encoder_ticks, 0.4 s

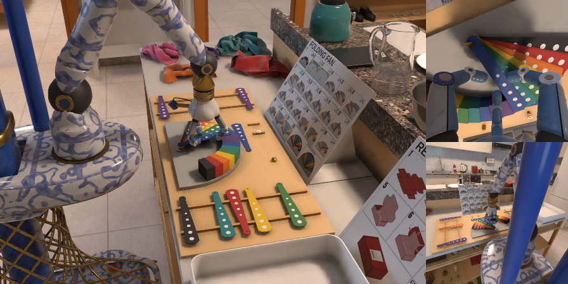R joints 13 21 14 126 -2 34 -38, 416 17 843, -2 7 -100, 75 66 3, 36, tips 0 -26 132, 23 13 133, -22 13 132. Torso joints 482. Base. Camera 216 -1170 1573, 16 84 -52, 98 -20 -2
2192,2290,2212,3482,2021,2440,1611,36,0,-26,132,23,13,133,-22,13,132,482,0,0,2048

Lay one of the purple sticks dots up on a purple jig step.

2176,2254,2212,3480,2037,2476,1656,41,0,-28,133,25,14,132,-24,14,133,482,0,0,2048
